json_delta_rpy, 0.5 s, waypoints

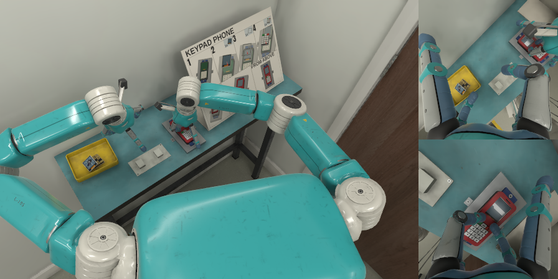R 501 57 37, 17 9 -98, 45 -90 -1, 15, tips 0 -15 120, 93 0 112, 0 13 120, -93 0 112. L 439 231 176, 47 -5 -88, 38 -89 26, 60, tips 0 37 118, 96 0 109, 0 -36 117, -95 0 110. Base. Camera -126 124 855, 56 -15 -82, -20 -98 4

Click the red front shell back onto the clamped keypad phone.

{"right": {"position": {"x": 1.0, "y": -1.4, "z": -0.8}, "rotation": {"roll": -0.5, "pitch": 0.3, "yaw": -0.1}, "grip": 0.43, "thumb": {"thumb_x": 0.0, "thumb_y": -19.0, "thumb_z": 6.0}, "index": {"index_x": 1.5, "index_y": 0.0, "index_z": -1.6}, "middle": {"middle_x": 0.0, "middle_y": 21.3, "middle_z": 6.2}, "ring": {"ring_x": -1.5, "ring_y": 0.0, "ring_z": -1.6}}, "left": {"position": {"x": 2.0, "y": 0.3, "z": -0.4}, "rotation": {"roll": 0.0, "pitch": 0.1, "yaw": 0.0}, "thumb": {"thumb_x": 0.0, "thumb_y": -0.8, "thumb_z": -0.5}, "index": {"index_x": -0.3, "index_y": 0.0, "index_z": 0.4}, "middle": {"middle_x": 0.0, "middle_y": -0.3, "middle_z": 0.1}, "ring": {"ring_x": -1.4, "ring_y": 0.0, "ring_z": -1.3}}}
